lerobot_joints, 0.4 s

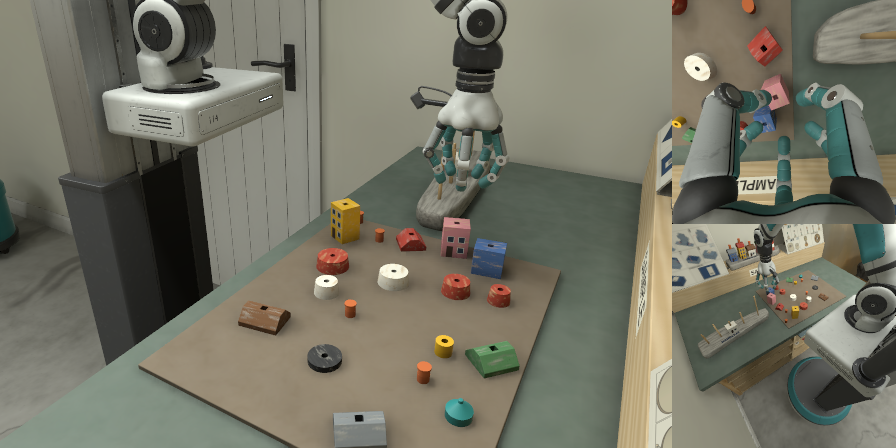R joints -6 33 100 1 47 -20, 604 61 974, 0 1 -100, 90 44 0, 58, tips 0 -37 147, 35 -11 147, 21 30 147, -22 30 147, -35 -11 147. Torso joints 730. Base. Camera 741 -794 1292, -36 82 -44, 91 41 1
{"j1.pos": -6.1, "j2.pos": 32.8, "j3.pos": 100.1, "j4.pos": 0.5, "j5.pos": 47.2, "j6.pos": -20.0, "grip.pos": 36, "thumb_x.pos": 0.0, "thumb_y.pos": -37.1, "thumb_z.pos": 146.9, "index_x.pos": 34.8, "index_y.pos": -11.4, "index_z.pos": 146.8, "middle_x.pos": 21.3, "middle_y.pos": 29.6, "middle_z.pos": 146.7, "ring_x.pos": -21.5, "ring_y.pos": 30.0, "ring_z.pos": 146.6, "little_x.pos": -35.1, "little_y.pos": -11.3, "little_z.pos": 146.7, "t1.pos": 730.1, "forward.pos": 0.0, "left.pos": 0.0, "turn_left.pos": 0.0}

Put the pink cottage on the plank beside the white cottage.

{"j1.pos": -5.1, "j2.pos": 35.4, "j3.pos": 100.1, "j4.pos": -0.2, "j5.pos": 44.5, "j6.pos": -26.0, "grip.pos": 37, "thumb_x.pos": 0.0, "thumb_y.pos": -37.3, "thumb_z.pos": 147.0, "index_x.pos": 35.6, "index_y.pos": -11.8, "index_z.pos": 146.9, "middle_x.pos": 21.5, "middle_y.pos": 29.9, "middle_z.pos": 146.8, "ring_x.pos": -21.6, "ring_y.pos": 30.3, "ring_z.pos": 146.7, "little_x.pos": -34.8, "little_y.pos": -11.6, "little_z.pos": 146.8, "t1.pos": 730.1, "forward.pos": -0.1, "left.pos": 0.2, "turn_left.pos": 0.0}
